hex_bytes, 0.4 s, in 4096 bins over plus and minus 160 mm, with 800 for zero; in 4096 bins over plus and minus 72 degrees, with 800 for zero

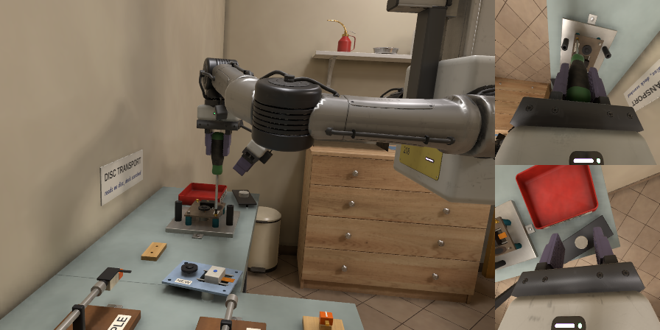R -3 242 1146, -56 82 15, 26 0 97, 50. L -62 145 873, 0 100 -1, -100 0 8, 29. Base. Camera 350, 1 20 98, 100 -5 0

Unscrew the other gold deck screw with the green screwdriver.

80080080080080080078C8068067FF8057FC242FED800800800
